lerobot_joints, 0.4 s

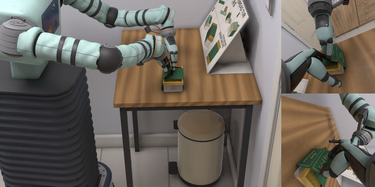R joints 85 23 -88 78 89 -35 -18, 515 109 875, 37 3 -93, -10 100 0, 14, tips 14 21 91, 14 58 92, 5 37 63. L joints 37 34 -18 91 93 -93 5, 515 164 867, -13 -9 -99, -59 81 0, 51, tips 13 4 105, 13 -83 106, 5 -37 63. Torso joints 259. Base. Camera 689 -1441 1868, -15 80 -58, 99 15 -5
{"right_j1.pos": 85.0, "right_j2.pos": 23.1, "right_j3.pos": -87.7, "right_j4.pos": 77.8, "right_j5.pos": 88.6, "right_j6.pos": -35.4, "right_j7.pos": -18.1, "right_grip.pos": 17, "right_thumb_x.pos": 14.2, "right_thumb_y.pos": 21.0, "right_thumb_z.pos": 90.8, "right_index_x.pos": 14.3, "right_index_y.pos": 58.4, "right_index_z.pos": 91.7, "right_middle_x.pos": 5.0, "right_middle_y.pos": 36.8, "right_middle_z.pos": 62.5, "left_j1.pos": 36.9, "left_j2.pos": 33.5, "left_j3.pos": -17.9, "left_j4.pos": 90.6, "left_j5.pos": 92.9, "left_j6.pos": -92.6, "left_j7.pos": 4.9, "left_grip.pos": 64, "left_thumb_x.pos": 12.9, "left_thumb_y.pos": 4.0, "left_thumb_z.pos": 104.7, "left_index_x.pos": 13.0, "left_index_y.pos": -83.3, "left_index_z.pos": 105.7, "left_middle_x.pos": 5.1, "left_middle_y.pos": -36.6, "left_middle_z.pos": 62.6, "t1.pos": 259.3, "forward.pos": 0.0, "left.pos": 0.0, "turn_left.pos": 0.0}

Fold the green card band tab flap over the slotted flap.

{"right_j1.pos": 83.8, "right_j2.pos": 22.0, "right_j3.pos": -87.6, "right_j4.pos": 75.7, "right_j5.pos": 88.9, "right_j6.pos": -34.8, "right_j7.pos": -20.3, "right_grip.pos": 18, "right_thumb_x.pos": 14.2, "right_thumb_y.pos": 20.0, "right_thumb_z.pos": 90.8, "right_index_x.pos": 13.7, "right_index_y.pos": 58.1, "right_index_z.pos": 91.2, "right_middle_x.pos": 5.0, "right_middle_y.pos": 36.1, "right_middle_z.pos": 62.6, "left_j1.pos": 36.9, "left_j2.pos": 33.5, "left_j3.pos": -17.9, "left_j4.pos": 90.5, "left_j5.pos": 92.9, "left_j6.pos": -92.7, "left_j7.pos": 4.9, "left_grip.pos": 63, "left_thumb_x.pos": 13.6, "left_thumb_y.pos": 3.9, "left_thumb_z.pos": 104.1, "left_index_x.pos": 13.3, "left_index_y.pos": -83.0, "left_index_z.pos": 105.9, "left_middle_x.pos": 5.8, "left_middle_y.pos": -36.6, "left_middle_z.pos": 62.2, "t1.pos": 259.2, "forward.pos": 0.0, "left.pos": 0.1, "turn_left.pos": 0.0}
